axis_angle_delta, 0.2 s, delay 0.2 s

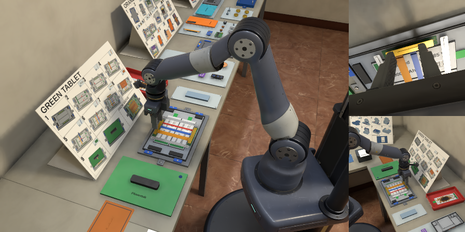R 446 -256 828, 0 0 -100, -51 -86 0, 37. Camera 540 625 1673, -13 -72 -68, -98 18 0

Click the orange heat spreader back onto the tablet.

position: 3.5 6.4 1.9; rotation: 0.00 0.00 1.00 16.2; gripper: 1.5
